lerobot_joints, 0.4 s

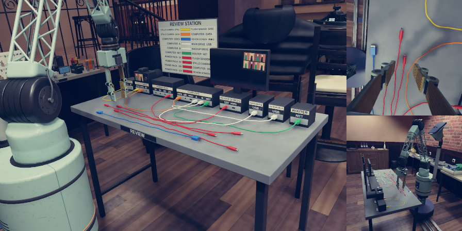R joints -30 28 123 -2 29 -59, 563 297 73, 1 -1 -100, 100 1 1, 56. Torso joints 17. Base. Camera -251 -874 466, 67 65 -36, 67 -74 -8
{"j1.pos": -29.6, "j2.pos": 27.5, "j3.pos": 123.3, "j4.pos": -1.8, "j5.pos": 28.9, "j6.pos": -59.3, "grip.pos": 32, "t1.pos": 16.7, "forward.pos": 0.0, "left.pos": 0.0, "turn_left.pos": 0.0}

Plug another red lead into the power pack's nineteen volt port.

{"j1.pos": -29.5, "j2.pos": 27.7, "j3.pos": 123.0, "j4.pos": 0.3, "j5.pos": 29.5, "j6.pos": -62.7, "grip.pos": 32, "t1.pos": 16.7, "forward.pos": 0.0, "left.pos": 0.0, "turn_left.pos": 0.0}
